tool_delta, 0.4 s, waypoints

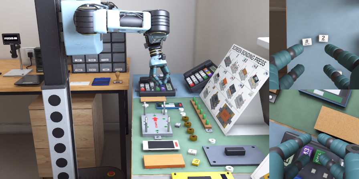R 127 425 1336, 16 91 -38, -93 2 -36, 8, tips 19 -11 131, 19 12 131, -19 15 131, -19 -15 131. L 134 390 1674, 31 95 0, 0 0 -100, 30, tips 19 23 131, 19 -23 131, -19 -24 131, -19 23 131. Base. Camera 501, -1 33 95, 100 2 0

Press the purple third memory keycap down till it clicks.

R497505499459495594492t500506499i500492498m500493499r500507499 L500500500500500500501t500499500i500500500m500500500r500500500 B500500500
